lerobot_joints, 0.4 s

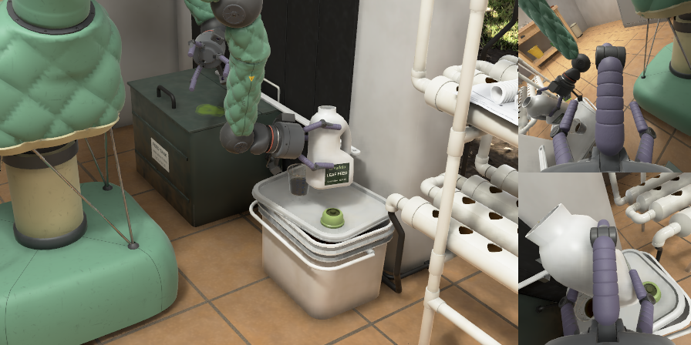R joints 35 79 30 67 -20 -77 -31, 601 -315 417, 95 -19 -24, -14 -97 21, 94. L joints 13 84 16 54 -148 -86 30, 424 -11 528, -60 -78 -17, -80 60 3, 102. Torso joints 27. Camera -378 -1503 1187, 48 73 -49, 84 -54 2
{"right_j1.pos": 35.3, "right_j2.pos": 79.0, "right_j3.pos": 29.5, "right_j4.pos": 67.1, "right_j5.pos": -20.2, "right_j6.pos": -76.7, "right_j7.pos": -30.7, "right_grip.pos": 92, "left_j1.pos": 13.0, "left_j2.pos": 83.8, "left_j3.pos": 16.1, "left_j4.pos": 53.8, "left_j5.pos": -148.2, "left_j6.pos": -86.4, "left_j7.pos": 29.7, "left_grip.pos": 100, "t1.pos": 26.9}

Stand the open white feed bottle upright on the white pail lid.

{"right_j1.pos": 40.5, "right_j2.pos": 91.5, "right_j3.pos": 21.4, "right_j4.pos": 53.7, "right_j5.pos": -37.8, "right_j6.pos": -70.6, "right_j7.pos": -14.3, "right_grip.pos": 83, "left_j1.pos": 13.0, "left_j2.pos": 83.8, "left_j3.pos": 16.1, "left_j4.pos": 53.7, "left_j5.pos": -148.3, "left_j6.pos": -86.4, "left_j7.pos": 29.7, "left_grip.pos": 100, "t1.pos": 26.9}
